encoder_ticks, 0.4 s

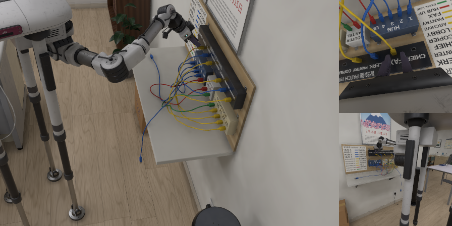R joints 82 100 -73 105 70 -74 51, 797 -280 1085, 65 -27 -71, 39 92 1, 27. Torso joints 598. Base. Camera -211 -1331 1988, 47 55 -69, 81 -58 8
2976,3181,1219,3242,2847,1212,2623,27,598,0,0,2048

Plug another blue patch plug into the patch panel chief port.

2971,3182,1258,3331,2896,1215,2596,27,598,0,0,2048
